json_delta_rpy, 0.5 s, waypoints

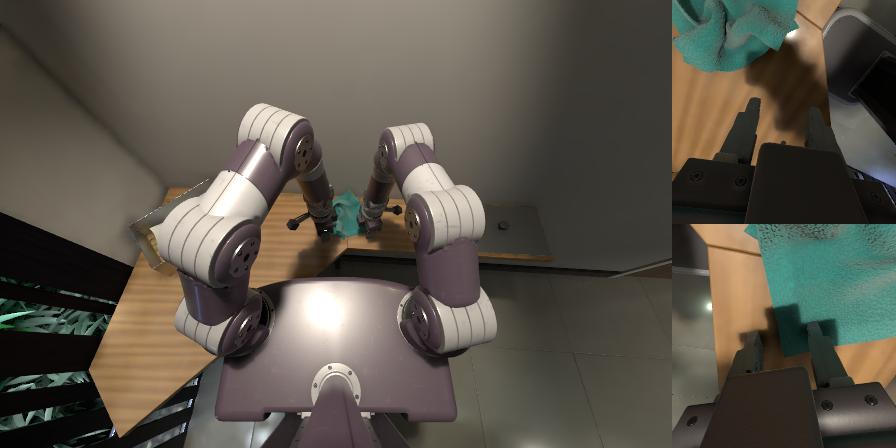R 414 -117 815, 1 0 -100, 96 29 1, 48. L 358 45 913, 0 0 -100, -95 -30 0, 48. Base. Head 0 63. Camera 5 0 1662, 45 0 -89, 0 -100 0

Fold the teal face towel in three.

{"right": {"position": {"x": 0.1, "y": 0.1, "z": 0.5}, "rotation": {"roll": 0.1, "pitch": 0.1, "yaw": 0.1}, "grip": 0.03}, "left": {"position": {"x": 0.1, "y": -0.1, "z": 0.1}}, "base": {"forward": 0.0, "left": -0.1, "turn_left": 0.0}}
